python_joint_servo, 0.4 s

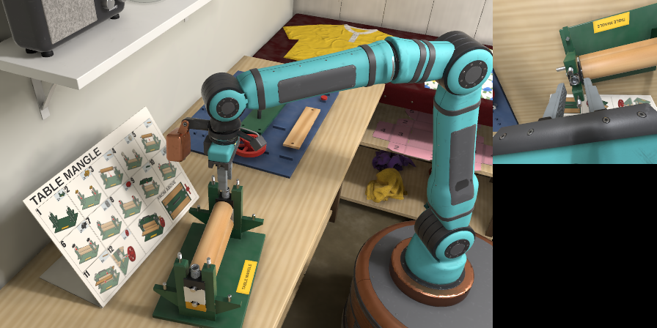R joints -33 8 89 0 83 26, 633 372 195, 0 0 -100, -12 99 0, 31. Base. Camera 299 1205 934, 25 -75 -61, -94 -33 1
arm.servo_j([-0.576, 0.142, 1.547, 0.005, 1.449, 0.458])
arm.gripper.move(0.031)
base.move(0.000, 0.000, 0.000)

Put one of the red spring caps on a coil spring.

arm.servo_j([-0.519, 0.090, 1.558, 0.004, 1.492, 0.476])
